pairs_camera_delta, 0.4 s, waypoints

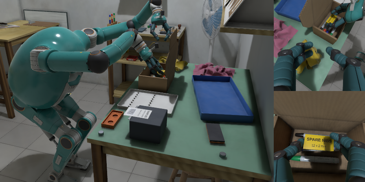R 121 -99 1328, 63 76 13, -21 33 -92, 61, tips 0 -43 145, 12 32 146, -12 39 147. L 141 -301 1470, 13 96 -23, -98 9 -20, 30, tips 0 24 146, 12 -23 147, -12 -23 147. Base. Camera 548, 1 -90 -43

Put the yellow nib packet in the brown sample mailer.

R: position x=-1 y=+21 z=+11 rotation rx=+0.0 ry=+0.0 rz=-0.1 grip=-16 thumb thumb_x=+0 thumb_y=+5 thumb_z=-1 index index_x=+0 index_y=-2 index_z=+0 middle middle_x=+0 middle_y=-6 middle_z=-1 | L: position x=+0 y=+0 z=+0 grip=+1 thumb thumb_x=+0 thumb_y=+0 thumb_z=+0 index index_x=+0 index_y=+0 index_z=+0 middle middle_x=+0 middle_y=+0 middle_z=+0 | base forward=+0 left=+0 turn_left=+0.0
